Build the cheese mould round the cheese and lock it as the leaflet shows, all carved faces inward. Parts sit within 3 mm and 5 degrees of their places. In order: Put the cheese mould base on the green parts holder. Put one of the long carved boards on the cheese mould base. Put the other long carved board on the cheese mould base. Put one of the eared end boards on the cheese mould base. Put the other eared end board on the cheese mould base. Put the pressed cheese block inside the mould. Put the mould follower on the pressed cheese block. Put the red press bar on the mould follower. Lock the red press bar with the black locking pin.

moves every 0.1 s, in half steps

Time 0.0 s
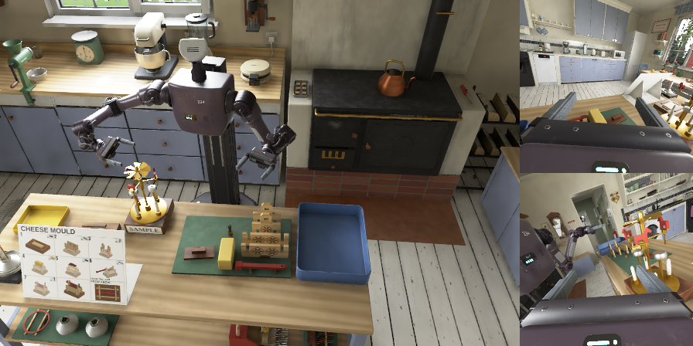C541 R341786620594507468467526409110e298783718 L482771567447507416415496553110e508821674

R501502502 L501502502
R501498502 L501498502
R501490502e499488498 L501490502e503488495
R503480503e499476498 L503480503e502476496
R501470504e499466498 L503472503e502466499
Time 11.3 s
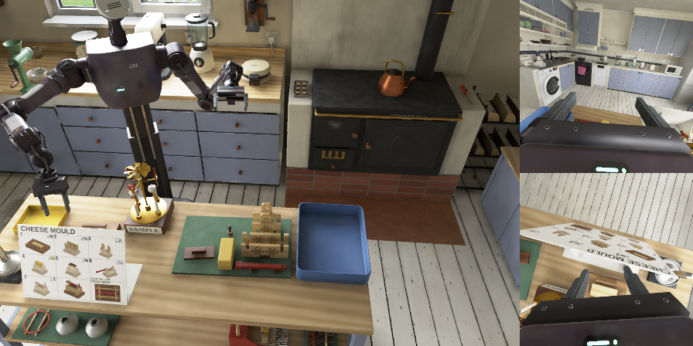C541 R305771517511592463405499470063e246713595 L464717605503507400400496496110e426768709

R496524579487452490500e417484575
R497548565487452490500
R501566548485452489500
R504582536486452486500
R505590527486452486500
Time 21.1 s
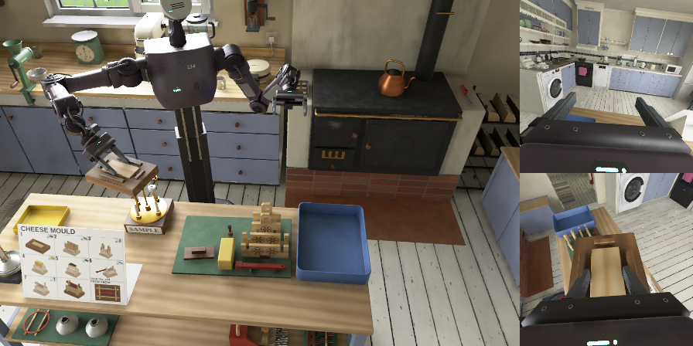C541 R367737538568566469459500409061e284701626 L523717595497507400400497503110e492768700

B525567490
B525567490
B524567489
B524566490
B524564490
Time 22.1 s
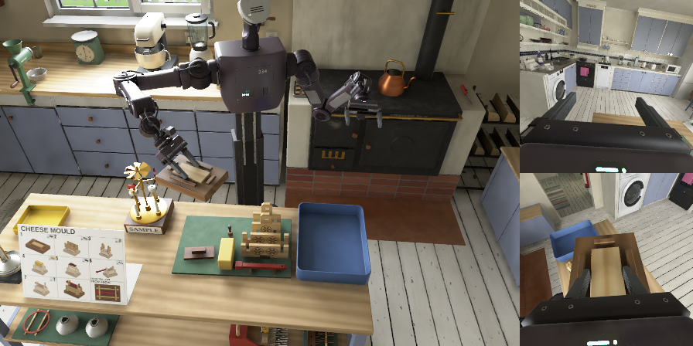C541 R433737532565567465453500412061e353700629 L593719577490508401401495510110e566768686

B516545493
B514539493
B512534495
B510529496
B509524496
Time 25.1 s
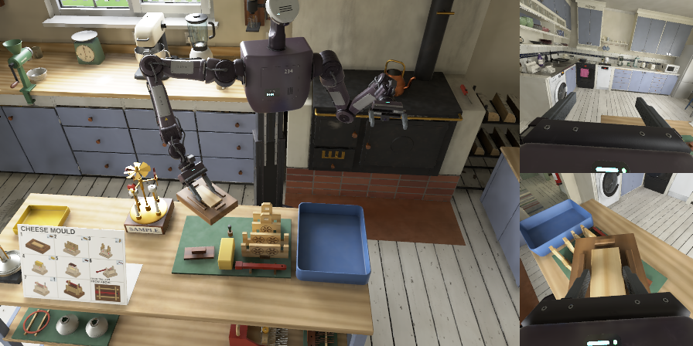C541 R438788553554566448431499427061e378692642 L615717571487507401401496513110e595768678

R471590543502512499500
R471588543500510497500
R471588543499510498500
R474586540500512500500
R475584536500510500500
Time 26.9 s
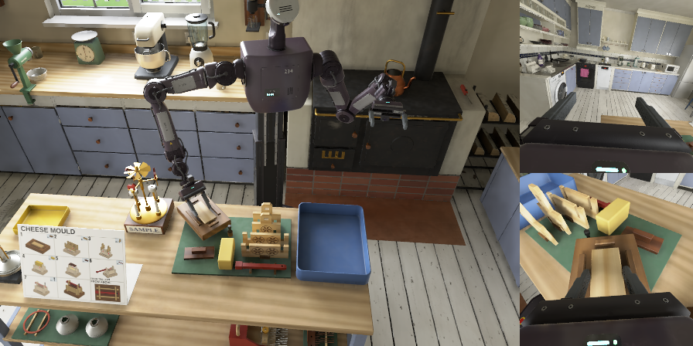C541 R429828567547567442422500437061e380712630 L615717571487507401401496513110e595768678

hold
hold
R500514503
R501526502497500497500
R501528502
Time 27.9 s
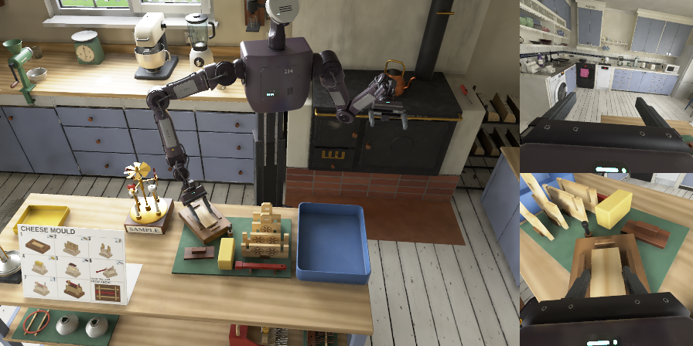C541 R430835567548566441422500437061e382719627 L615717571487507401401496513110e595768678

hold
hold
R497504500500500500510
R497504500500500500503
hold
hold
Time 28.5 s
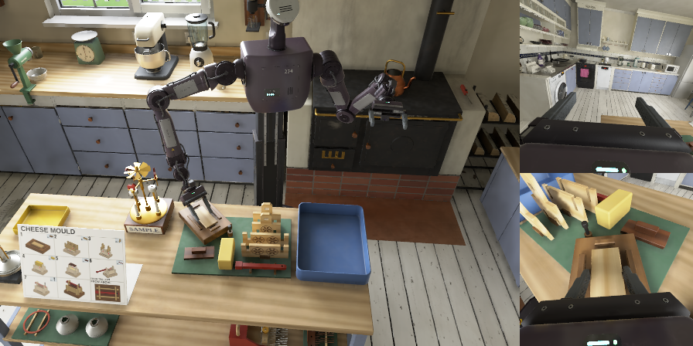C541 R430835567548566441422500437064e382719627 L615717571487507401401496513110e595768678

hold
R495506504
R498494504
R503474500
R520464486500490500500
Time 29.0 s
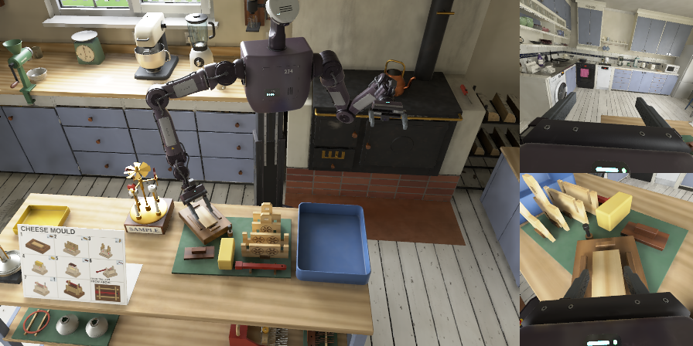C541 R430832567547566441422500437064e381717628 L615717571487507401401496513110e595768678

R550472469500476500500
R573480457500466500500
R584482451500462500500
R584484448501462502500
R583484449501462502500
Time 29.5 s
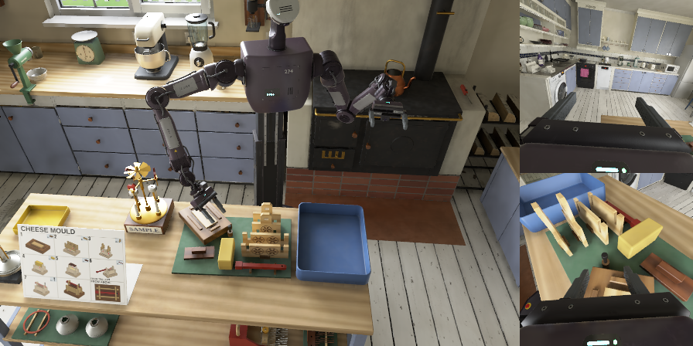C541 R450825555562566458445500417064e383717622 L615717571487507401401496513110e595768678

R582482452500462500500
R582480452500460500500e539518431
R583482449501460502500
R581482448501462502500
R576488457501466502500
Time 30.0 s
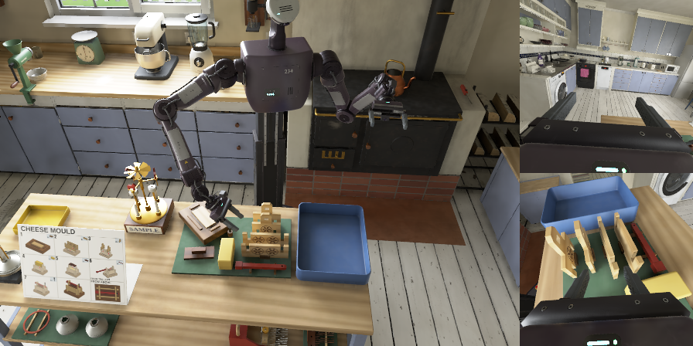C541 R471820543572567482475500403064e394723605 L615717571487507401401496513110e595768678

R564494465500472500500
R548504476500480500500
R527516488500490500500
R512520498
R504514502
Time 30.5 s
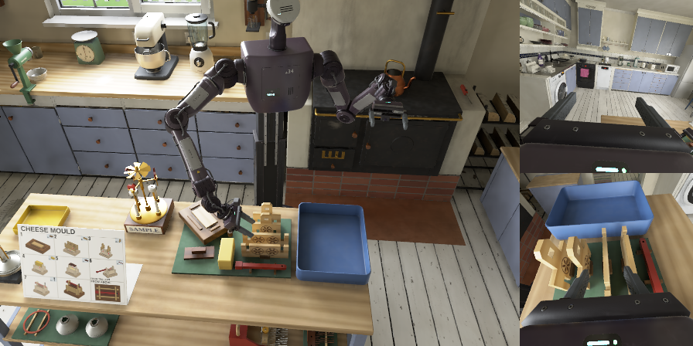C541 R485821536574567496495500400064e405726594 L615717571487507401401496513110e595768678

R500508500
hold
hold
hold
hold
R507518502500500500470
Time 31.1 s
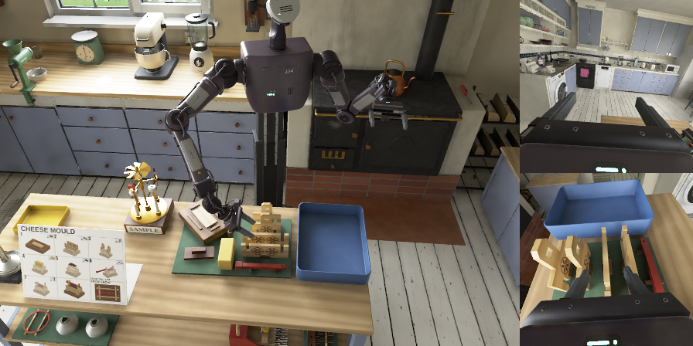C541 R486822536574567496494500400064e406727594 L615717571487507401401496513110e595768678

R517536502
R523546502
R521548500
R517540499
R511528501
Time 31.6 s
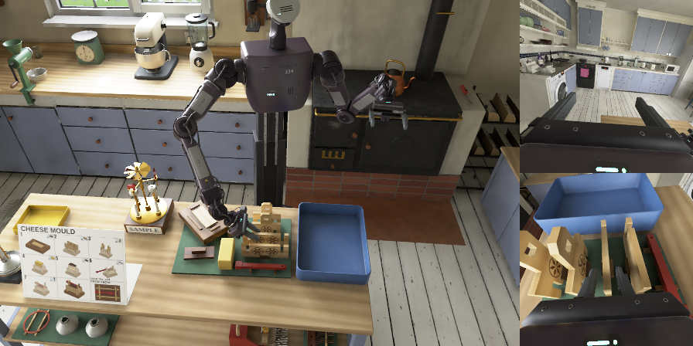C541 R491832535574567496495500400034e414734592 L615717571487507401401496513110e595768678

R504514502
R498506501
hold
hold
R500502500500500500466
hold
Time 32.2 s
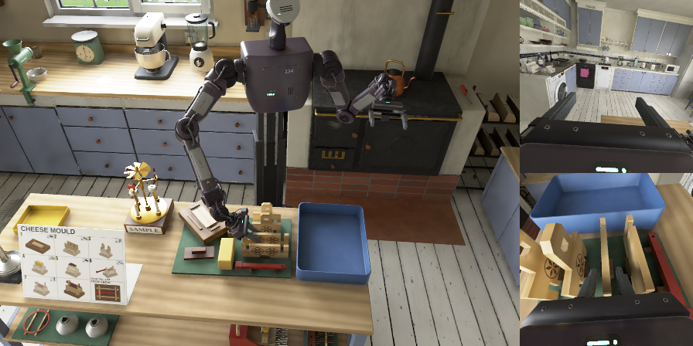C541 R492834536574567496494500400034e415735591 L615717571487507401401496513110e595768678

hold
hold
hold
hold
hold
hold
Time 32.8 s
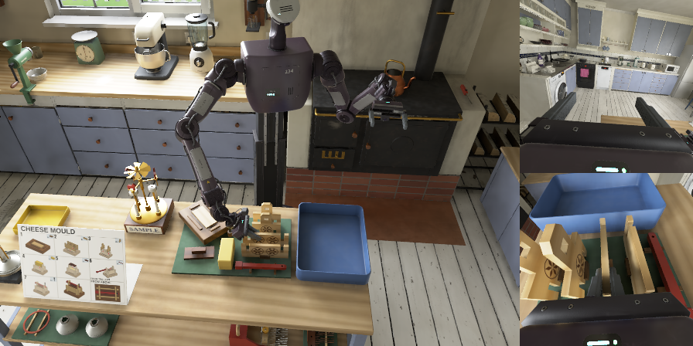C541 R492834535574567496494500400012e415735591 L615717571487507401401496513110e595768678

R496478501
R494452502
R482432510500506500500
R467422523499514498500
R448424538499524498500
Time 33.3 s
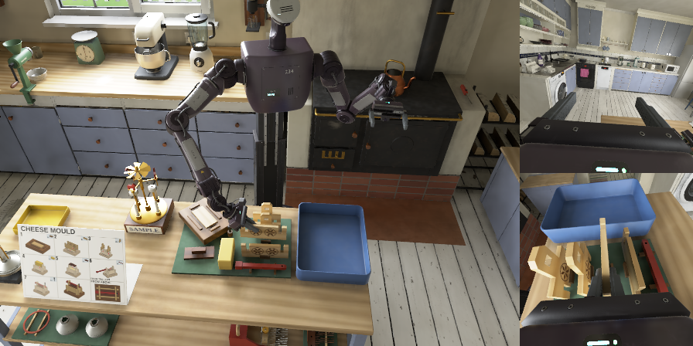C541 R489820538573568491489499401012e403726596 L615717571487507401401496513110e595768678

R433434548500530497500
R426446554500532497500
R422458557502532499500
R419472559502532499500
R415486561500532497500
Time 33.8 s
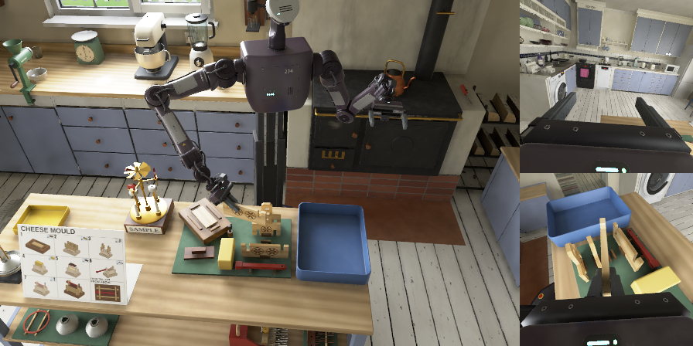C541 R469806552567568470459500409012e383712621 L615717571487507401401496513110e595768678

R412498563500532497500
R410508564500532500500
R410518564500532500500
R412524563499532498500
R415532561499532498500
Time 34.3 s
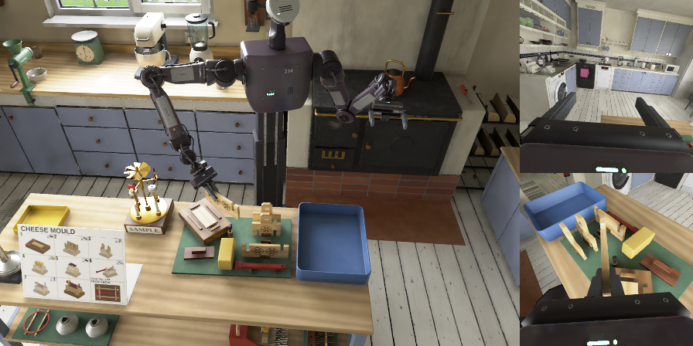C541 R447807568557567452436500423012e378699637 L615717571487507401401496513110e595768678

R423538554500528500500
R444546539500520500500
R468552521500512500500
R486544509
R495528504
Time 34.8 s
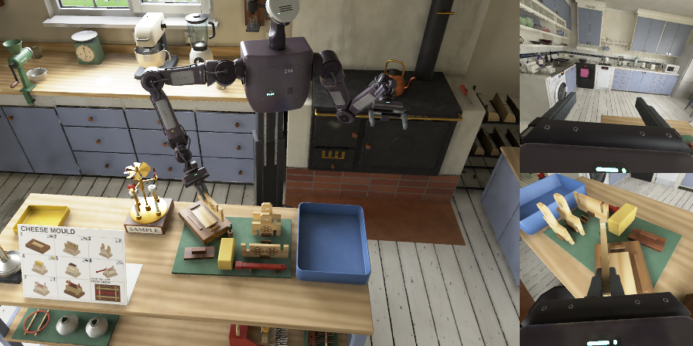C541 R432818579546567442422500437012e378703635 L615717571487507401401496513110e595768678

R498514501
hold
hold
hold
hold
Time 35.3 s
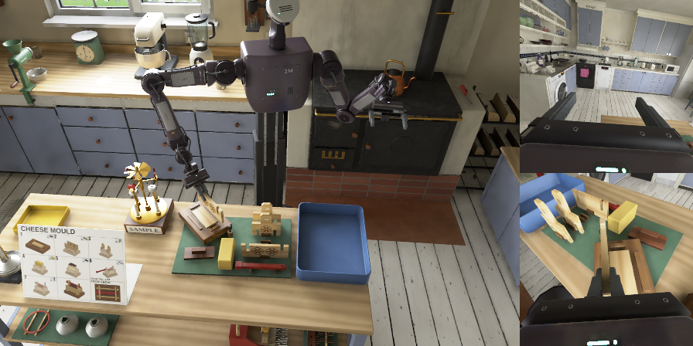C541 R432820579546567442422500437012e378704635 L615717571487507401401496513110e595768678

hold
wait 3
R498508501
R497516500
R497522500
R497522500
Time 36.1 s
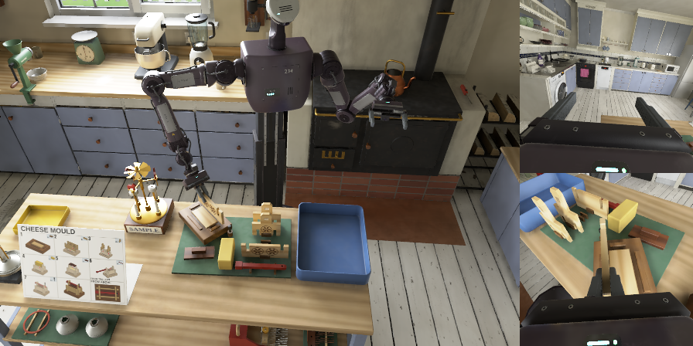C541 R432822579546567442422500437012e379706633 L615717571487507401401496513110e595768678

R498522501
R496518501
R497512503
hold
hold
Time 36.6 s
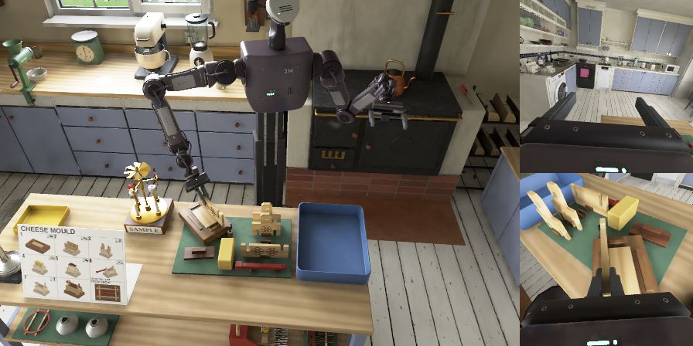C541 R433825578546567442422499437012e379709632 L615717571487507401401496513110e595768678

R497506503502500499500
hold
hold
R497502503500500500500
hold
hold
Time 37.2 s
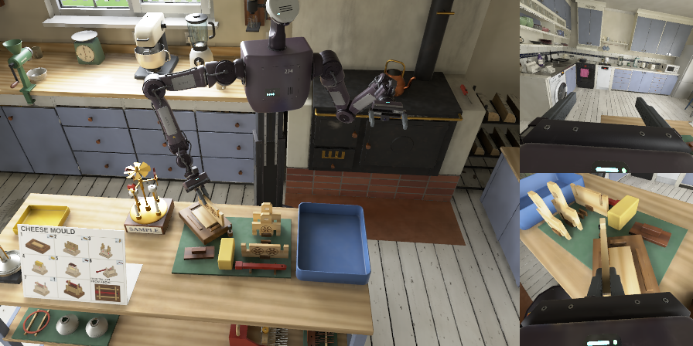C541 R432825579546567442422500437012e379708632 L615717571487507401401496513110e595768678

hold
R497504500500500500522
hold
hold
hold
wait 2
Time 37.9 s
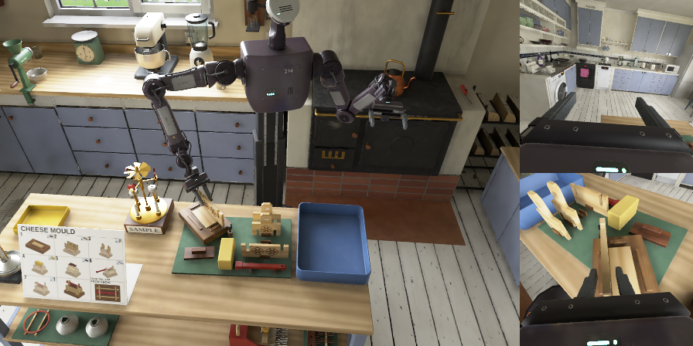C541 R432825579546567442422500437034e379708632 L615717571487507401401496513110e595768678

R497502503
R491488508
R486470514
R490446513499496498500
R500426503499490498500
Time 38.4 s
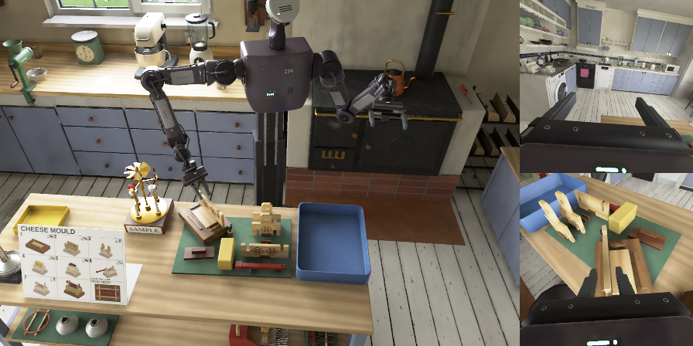C541 R431816581548567443423500436034e378701636 L615717571487507401401496513110e595768678

R521426475499482498500
R545440447499474496500
R557448434499468496500
R560450432499468498500
R559450433499468498500
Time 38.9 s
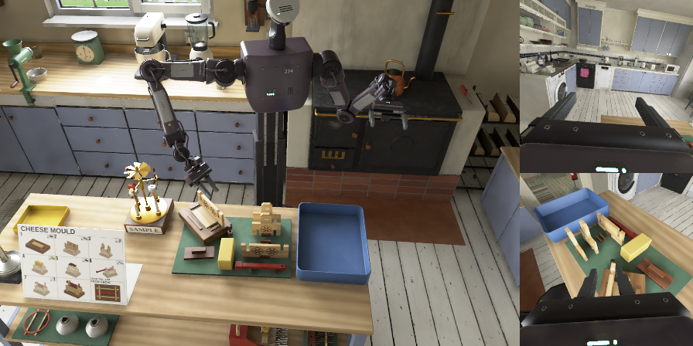C541 R445799565562566457443500418034e378695640 L615717571487507401401496513110e595768678

R557448434499468498500
R557448434499468498500
R557448434499470496500
R557448434499470496500
R557450434500468497500
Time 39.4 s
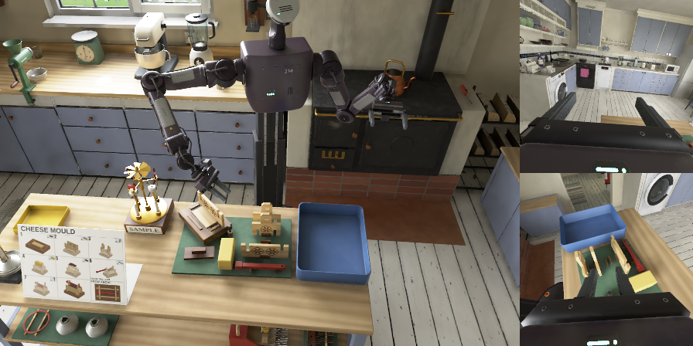C541 R462784547574563477470500405034e379705629 L615717571487507401401496513110e595768678

R552452438499470498500
R546458446499474498500e536528415
R535468461500480500500e535518426
R524478472500486500500
R511492488
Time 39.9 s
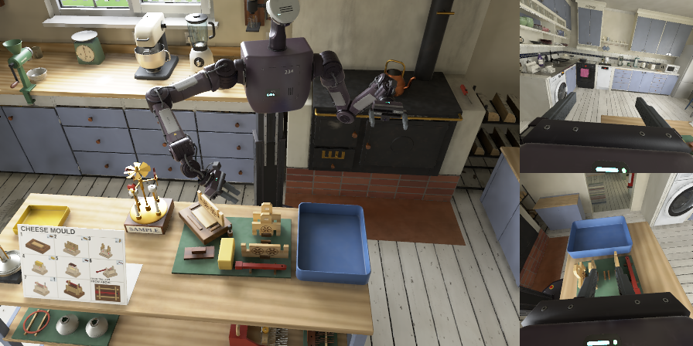C541 R472774535578563491489500401034e387712611 L615717571487507401401496513110e595768678

hold
hold
hold
hold
hold
R497502500 B500502500
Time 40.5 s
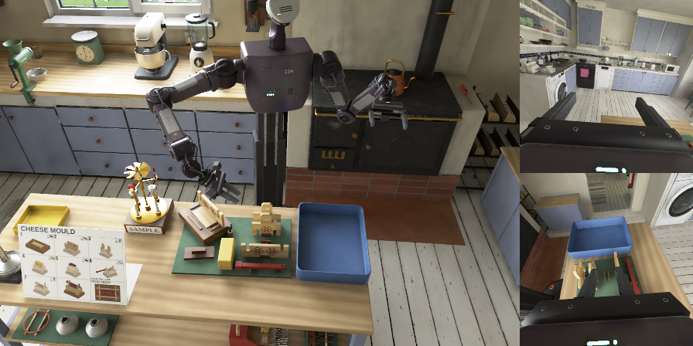C541 R472774535578563491489500401034e387712611 L615717571487507401401496513110e595768678

B502508500
R498502501500498500500 B505518500
B508529500
B510539501
B512547501
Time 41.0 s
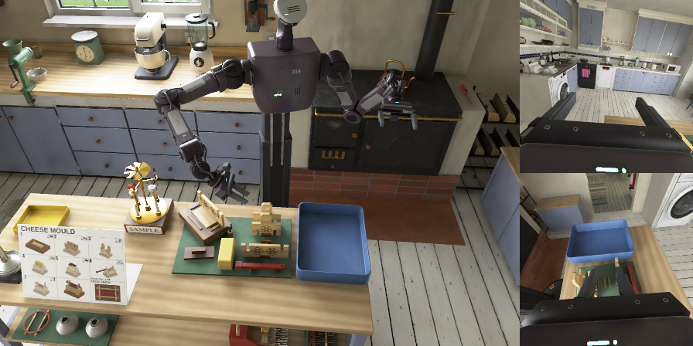C541 R481774534578562492489500401034e400712609 L624717570487507401401497513110e607768677

B514553501
B515557501
B515557501
B515556500
B514553500
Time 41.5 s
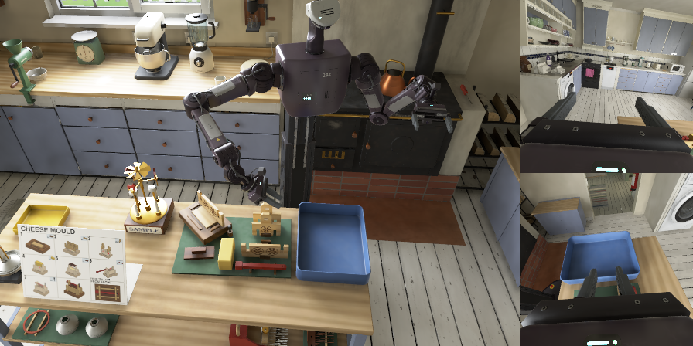C541 R513775529578562493490501401034e431711607 L655718565487508401401497513110e639768675

B511548501
L510502502 B510541501
B509533501
B507523501
B504512500
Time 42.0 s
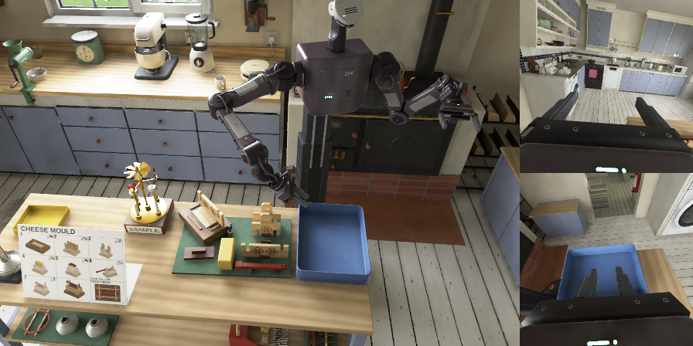C541 R540774528577563493490500400034e454712603 L683718566487507401401496513110e661768674

hold
hold
hold
hold
R510498497500500500500
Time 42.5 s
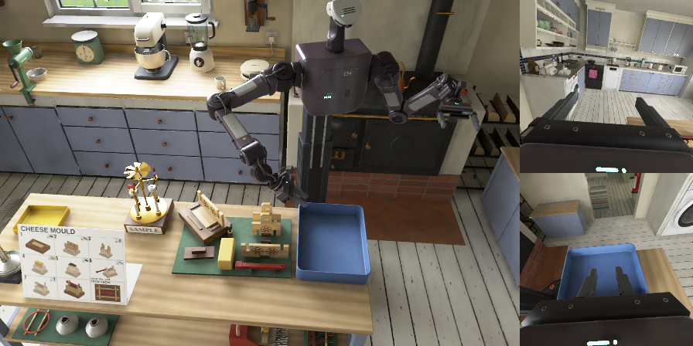C541 R538774529578562492490500400034e455712603 L680717567487507401401497513110e661768673

hold
hold
R497498505
hold
hold
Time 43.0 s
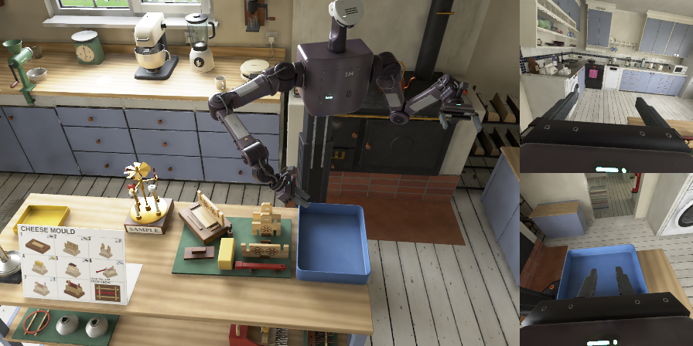C541 R539774529578562492490500400034e455712603 L681717566487507401401497513110e662768673

R486510499501500510500
R472528495501498520500
R454550492503498529500
R439566489504498539500
R429578489503498544500
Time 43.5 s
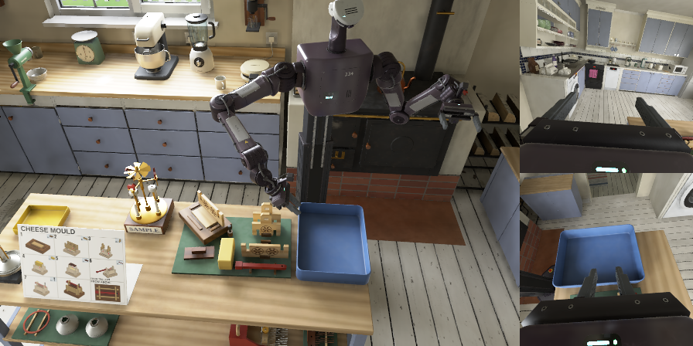C541 R529785527563578495491500400034e458712599 L681717566487507401401496513110e662768673

R424580488503498547500
R422582487504498549500
R422582487504498549500
R423580486501498548500
R424576488501498548500
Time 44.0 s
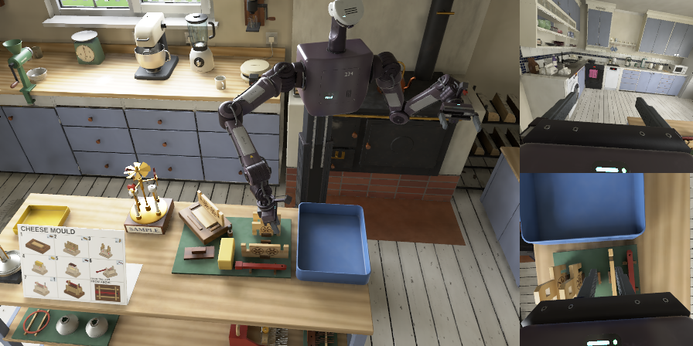C541 R510805523528596499493501400034e466715589 L681717566487507401401496513110e662768673

R434568490502498540500
R450558493502498530500
R472546497500498518500
R490532501
R498516501
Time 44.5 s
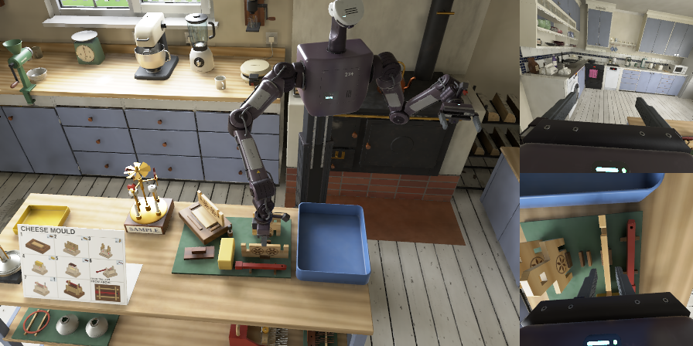C541 R497822520500600500495501400034e475719583 L681717566487507401401496513110e662768673

R500506503
R500502503
hold
hold
hold
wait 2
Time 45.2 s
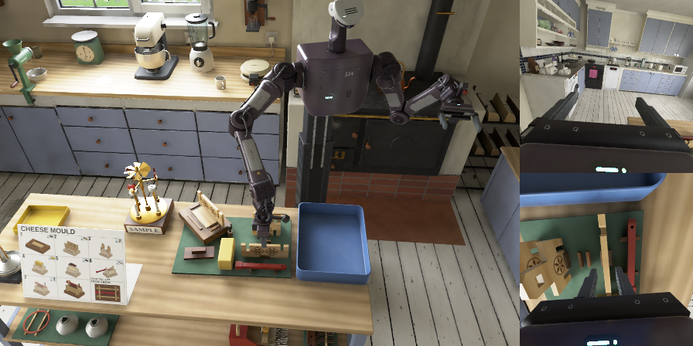C541 R497824520500600500495500400034e475720583 L681717566487507401401496513110e662768673

R503496503
R504494505
hold
hold
hold
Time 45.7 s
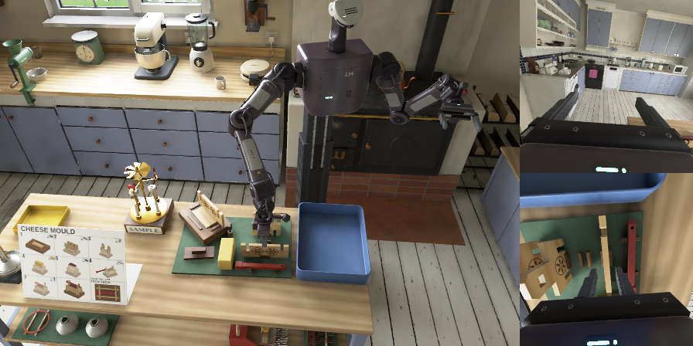C541 R497823520500600500495500400034e475719583 L681717566487507401401496513110e662768673

R500520503
R503538503500502500500
R503540503
R500528503
R498514501498500501500
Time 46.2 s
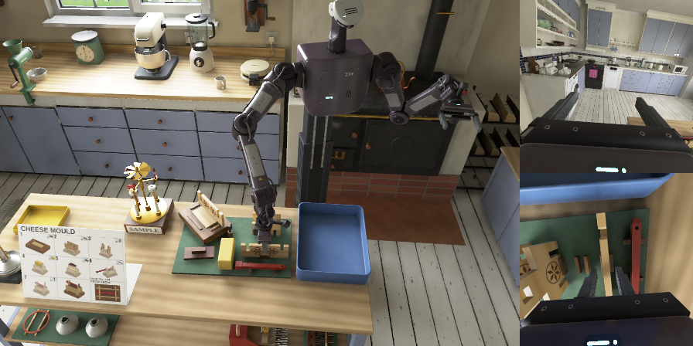C541 R497831521500600500494500400034e478723582 L681717566487507401401496513110e662768673

hold
hold
hold
R501498502500500500466
hold
hold
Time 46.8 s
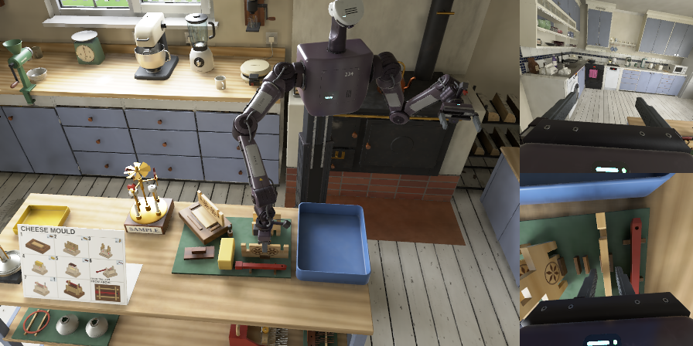C541 R497832520500600500494500400034e479724582 L681717566487507401401496513110e662768673

hold
hold
hold
hold
hold
R500474503
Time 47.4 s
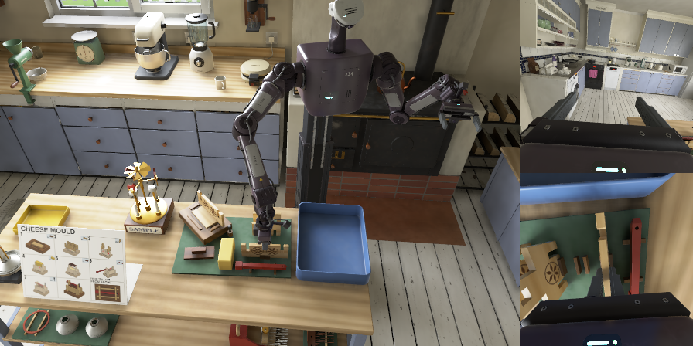C541 R497832520500600500494500400011e479724581 L681717566487507401401496513110e662768673

R498448504500502500500
R491428508500516500500
R483420514500532500500
R477426516500544500500
R473440517502550499500
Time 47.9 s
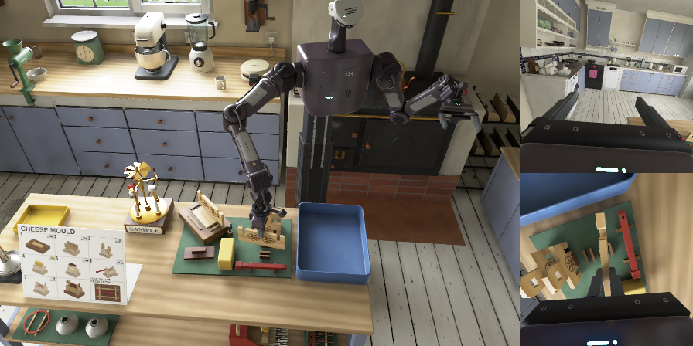C541 R493812523500600500468500405011e469716586 L681717566487507401401497513110e662768673

R472446516502554499500
R474448516500554500500
R474448516500554500500
R471448519500554500500
R471448519500554500500e480468517
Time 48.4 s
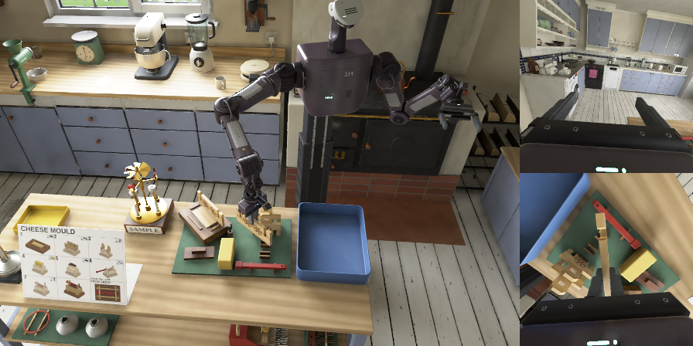C541 R485798527500600500425500434011e462711593 L681717566487507401401496513110e662768673

R473448517500554500500e483464514
R473448517500554500500e485466513
R473452520501554502500e486468517
R470456520500554500500e484474518
R467460523500554500500e485476520 Le499500498
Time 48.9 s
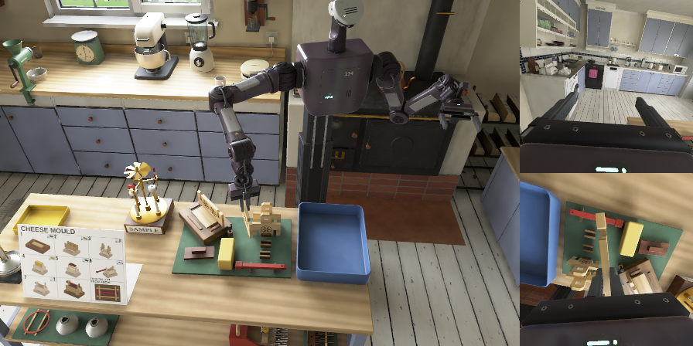C541 R477786532500600500402500481011e456702599 L681717566487507401401497513110e661767674

R462464524500554500500e487476522 Le500502497
R462468524500554500500e486482524
R461474525500554500500e486484524 Le503500497
R459480526500554500500e488490526
R456484529500554500500e487494529
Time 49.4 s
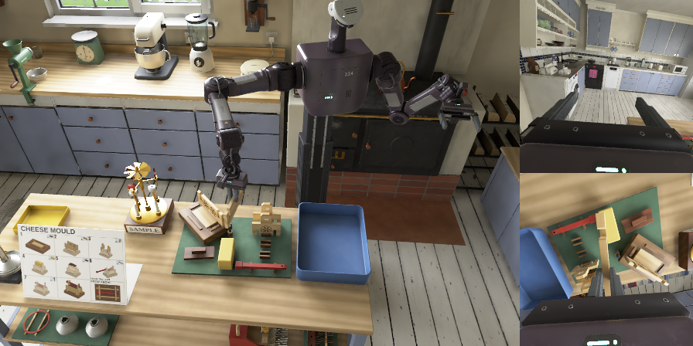C541 R466779538500600500405500532011e451698608 L681717566487507401401496513110e661768673

R455488530500554500500e491492526
R452492530500554500500e491496526
R450498531500554500500e492500528
R450504531500554500500e492504528
R452506530500554500500e492508525
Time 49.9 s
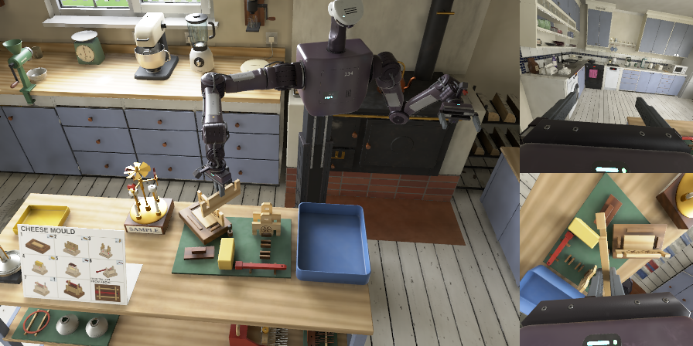C541 R452779546501600500435501576011e447698617 L681717566487507401401497513110e662768673

R453512528501552502500e494512521
R458516527501552502500e494514518
R461518525500554500500
R461522525500554500500
R462528524500554500500
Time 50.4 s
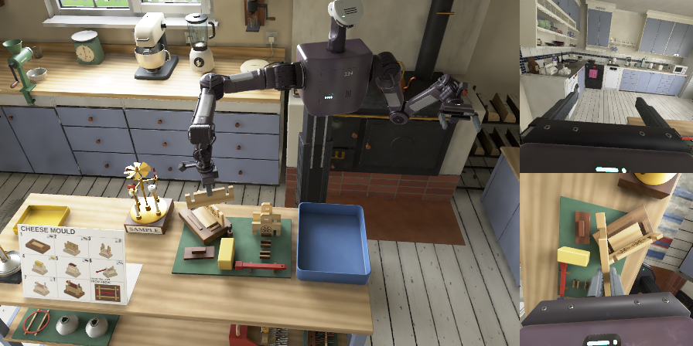C541 R440785552501600500481500598011e446702623 L681717566487507401401497513110e662768673

R465534524498554501500
R467538523498554501500
R468540521500554500500
R468542521500554500500
R470542520500552500500
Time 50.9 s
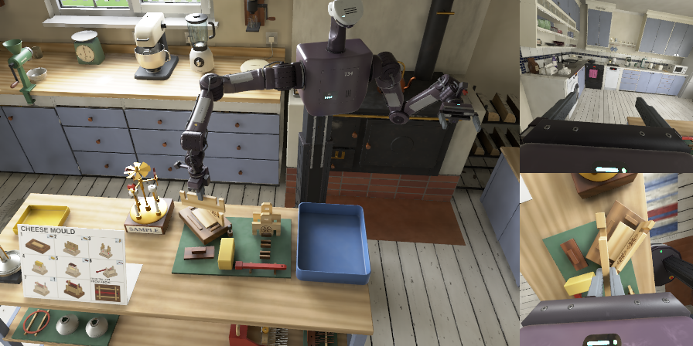C541 R432795557501600500527500596011e445704626 L681717566487507401401497513110e662768673

R468542521500554500500
R468542521498554501500
R471544522498552501500
R473544520500550500500
R480548514500538500500
